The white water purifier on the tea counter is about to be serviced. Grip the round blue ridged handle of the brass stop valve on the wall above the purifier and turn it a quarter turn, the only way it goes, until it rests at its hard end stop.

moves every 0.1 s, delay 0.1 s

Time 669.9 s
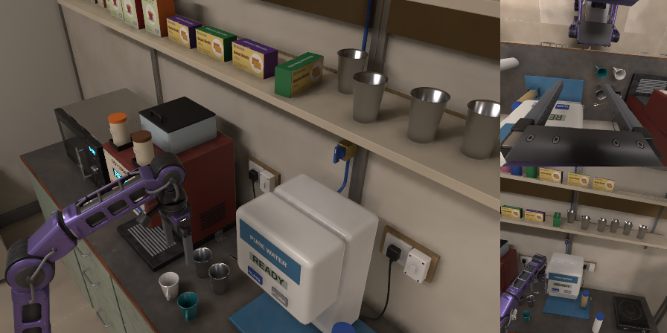C534 R454697446500600501435499576080e381671412

hold
R500497500
R500491500e500491500
R500483500e500482500
R500476500e501478501
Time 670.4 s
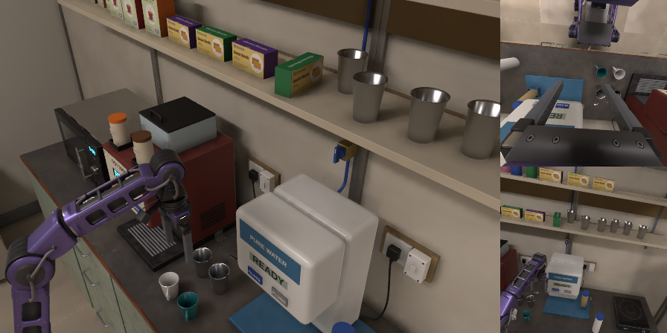C534 R454695446500600501435499576080e381670413

R500475500e502480502
R500477500e501480501
R500480500e500479500
R500484500e498478498
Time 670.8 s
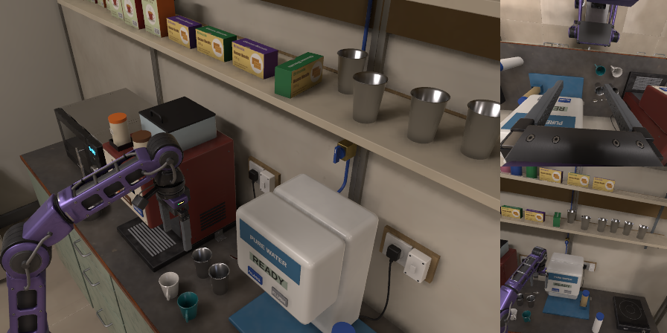C534 R454684446500600501435499576080e382661413

R500492500e497484497
hold
hold
hold
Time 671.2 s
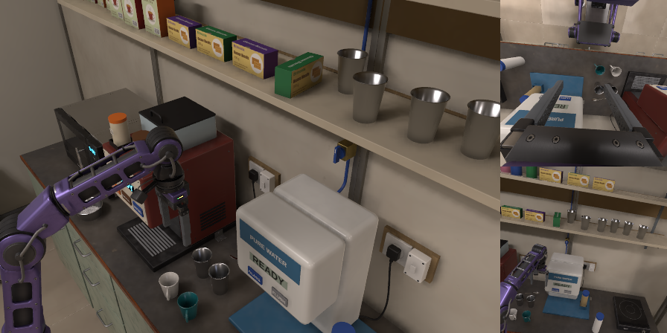C534 R454681446500600501435499576080e381654412

hold
R503499501501501499500
R507497503502502497500
R513496507504502493500
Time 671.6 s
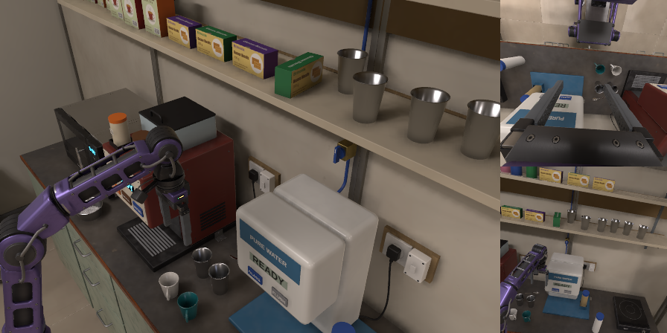C534 R455681446501600502436499576080e381654412

R518494510506500490500
R523492512507497486500
R528490514507494483500
R533488517504490478500
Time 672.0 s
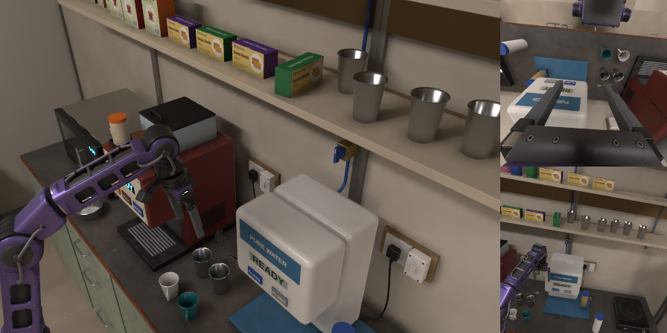C534 R462678450515598509435503576080e380654411

R538487518500486474500
R541485519495482471500
R544484520490480469500
R545484522484479467500
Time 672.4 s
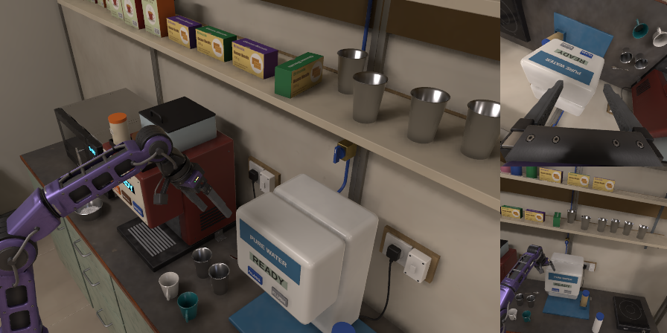C534 R480672458551585516426533559080e378653409

R547484523478479466500
R548484523474479466500
R548485524470479466500
R547487524467479467500
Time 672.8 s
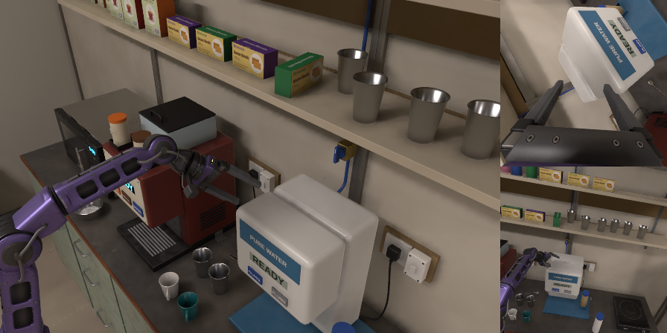C534 R501665467582556512442580517080e378654411

R545489525465480468500
R545491525463480469500
R543493526462480471500
R541496525462480472500
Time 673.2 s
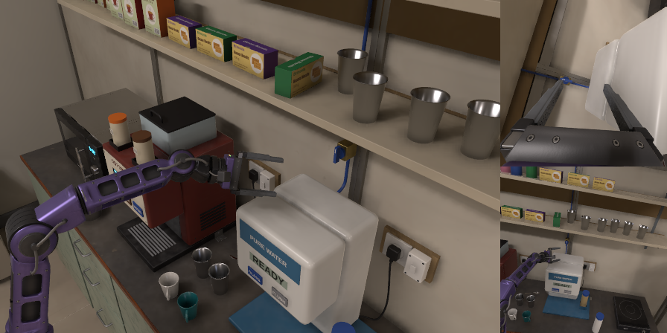C534 R520661478596523518486590458080e383656420

R539497524462481473500
R536499522463482475500
R533500521465484478500e528523532
R528499520469486481500e532522522
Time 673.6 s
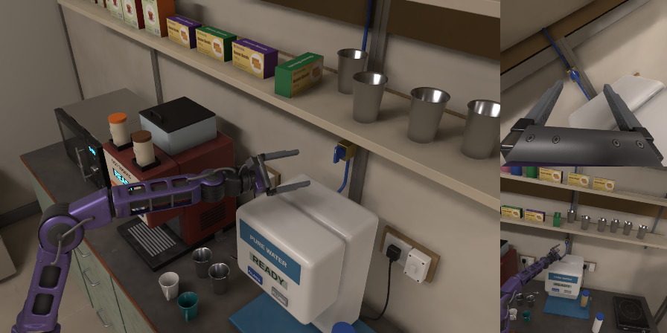C534 R537660487592503538532550420080e393662432

R525500516474487484500
R521502514479489487500
R517502511484491490500
R512500508490493493500
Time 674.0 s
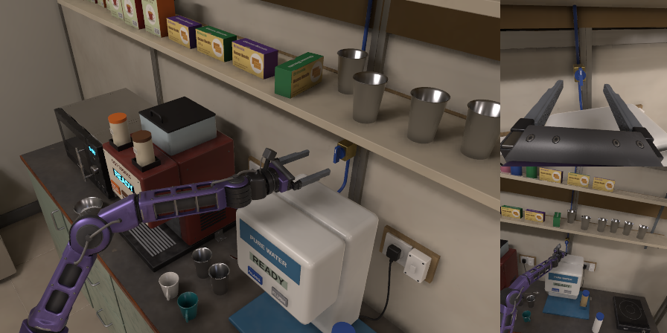C534 R546661494585500552552513416080e406671439

R508500504494496496500
R503499502497498498500
R501499501
hold
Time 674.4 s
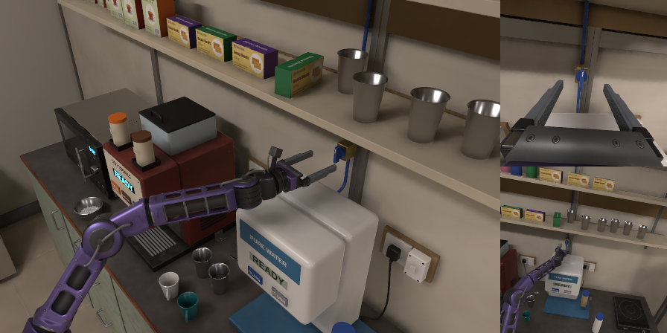C534 R549661496581501558558500419080e413676439

hold
hold
R505501505502499498480
R511503510503498496460
R516505512502498497500
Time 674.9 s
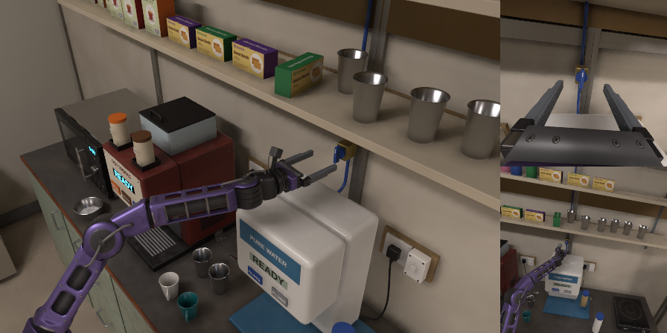C534 R550661497581499559559500419077e414677440

R516502513502498497461
R516500514
R516500513
R512499510
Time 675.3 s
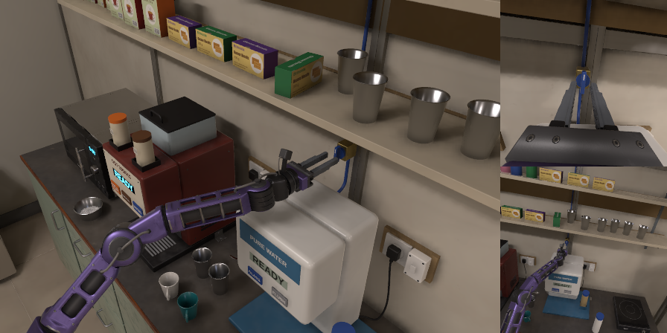C534 R556662502579494561561500421027e424686441

R508500507
R504500504
hold
hold
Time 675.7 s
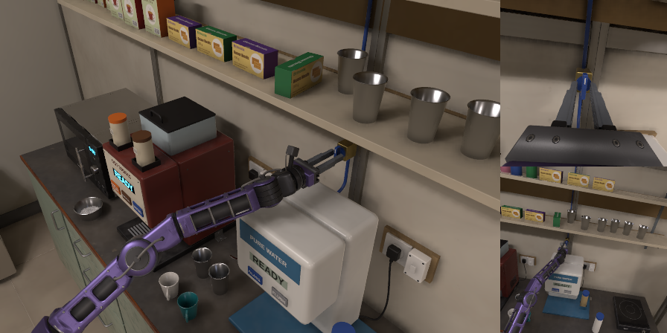C534 R561662506579494561561500421024e431693440

R500500501500500500476
hold
R500500500
hold
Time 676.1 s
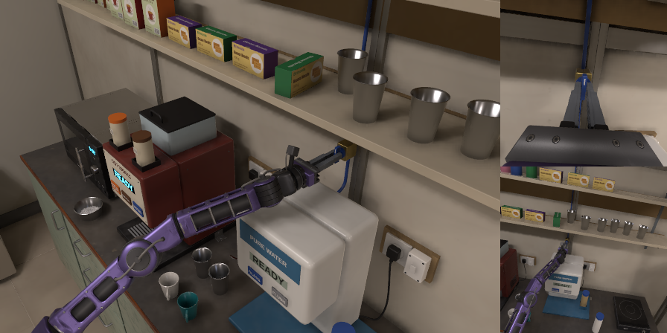C534 R561662506579494561561500421009e431694440

hold
hold
R500500500505501503500
R500500500511500508500
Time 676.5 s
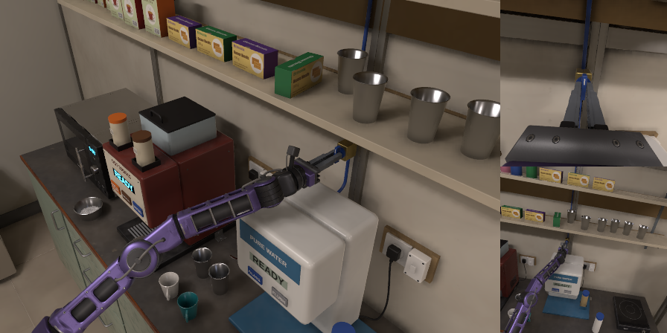C534 R561662506579494561562501421009e432694440

R500500500519500514500
R500500500526499520500
R499500501530499523500
R499500501531499524500
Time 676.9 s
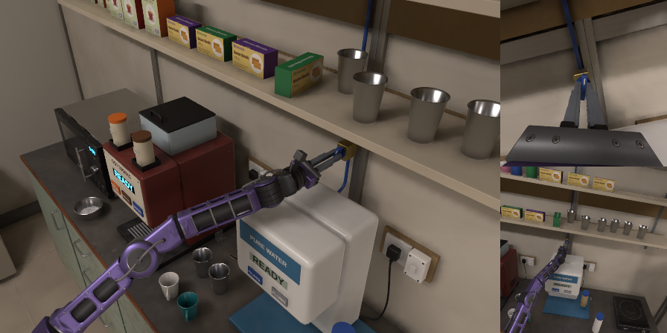C534 R561662505579494562560532427009e432694439

R499500501532499525500
R499500501532498525500
R499500501532498524500
R499500501531498523500
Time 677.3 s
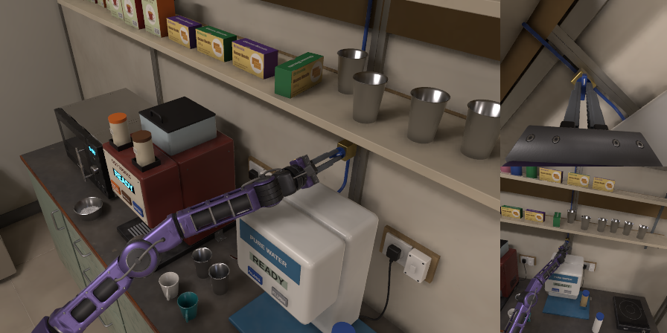C534 R561662505580495560537583459009e431693439

R499500501527497520500
R499499501523497516500
R499499501518498512500
R499499502514498509500
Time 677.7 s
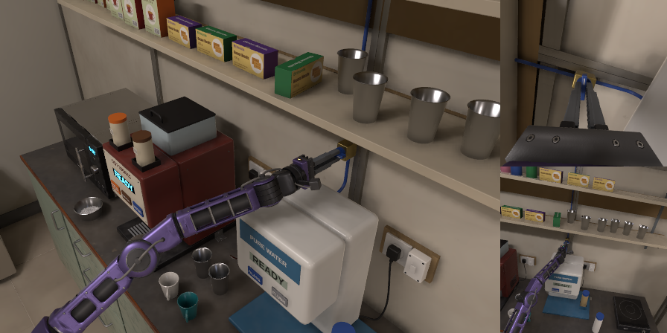C534 R561662505580495560512599493009e431693439

R499499502510498506500
R499499502507498504500
R499499502506498503500
R499499502506498503500
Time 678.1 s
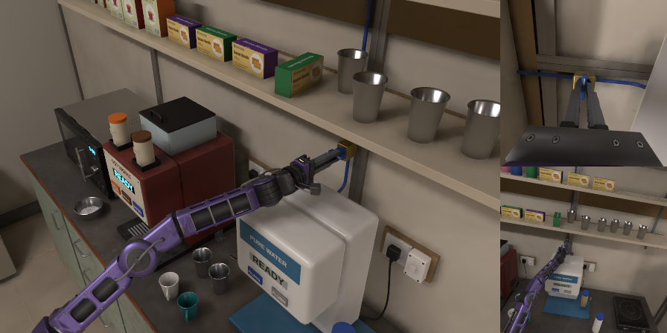C534 R561662505580495560503600504009e431693439

hold
R500500500499500499500
hold
hold
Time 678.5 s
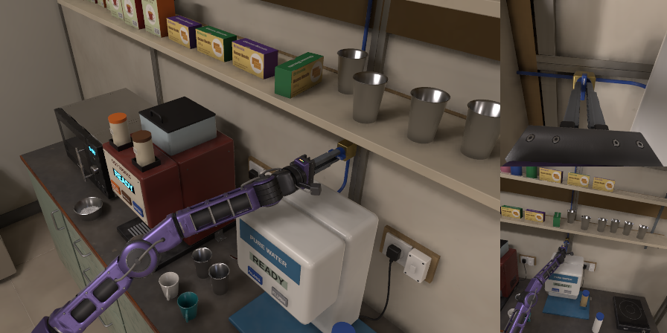C534 R561662505580495560503600504009e431693439

hold
hold
R500500500500500500500
hold
hold
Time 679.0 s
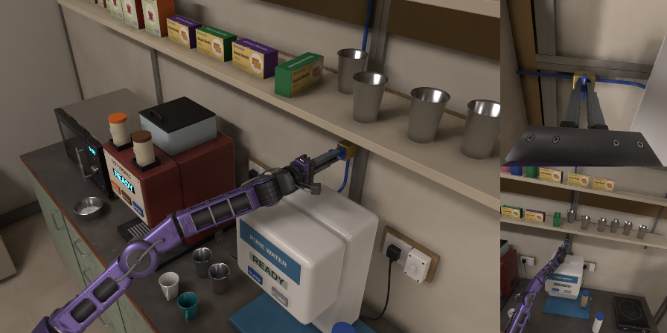C534 R561662505580496560503600503009e431693439

hold
R500500500501500500516
hold
hold
R500499500500500499500
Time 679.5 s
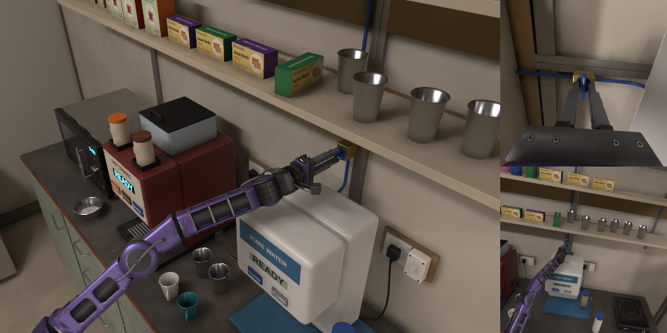C534 R561663505580496560502600504024e431693439

R499499499500500499520
R495499495501500500500
R488499489501500500526
R478499482501500500500
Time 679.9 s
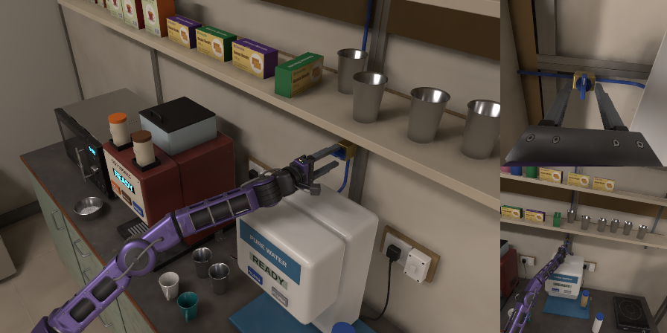C534 R560662504580495560503600504045e429691439

R471499476500500500520
R466498472
R467499472
R473498476500500501500
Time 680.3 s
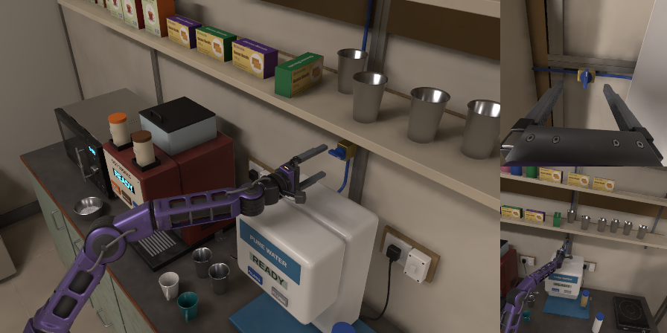C534 R551661497580494560504600505079e413673435

R482498484
R492499492
hold
hold
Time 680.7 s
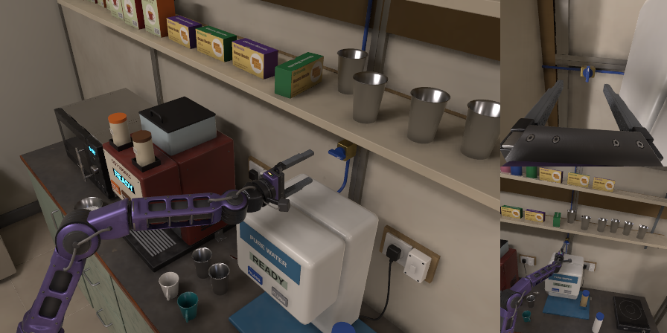C534 R540660488580494560503600506079e403665430

hold
hold
hold
hold
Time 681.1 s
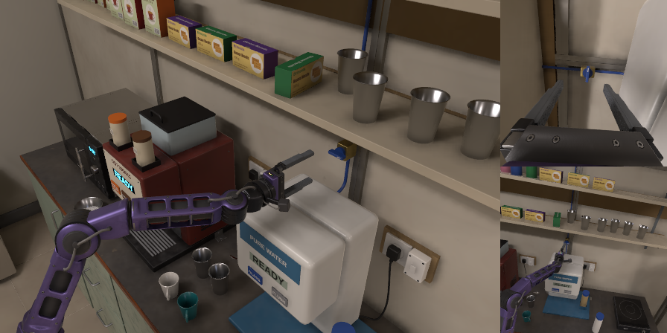C534 R540660487580495560503600505079e403666430

hold
hold
hold
hold
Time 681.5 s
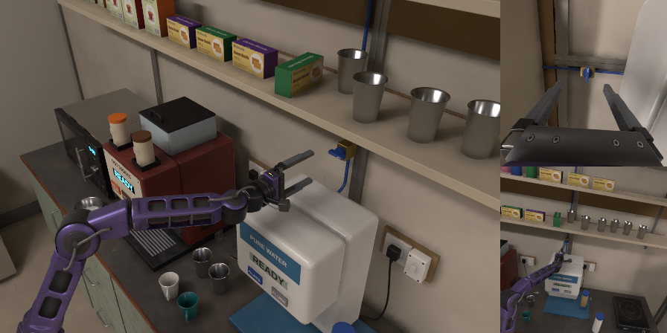C534 R540660487580495560503600505079e403666430

done
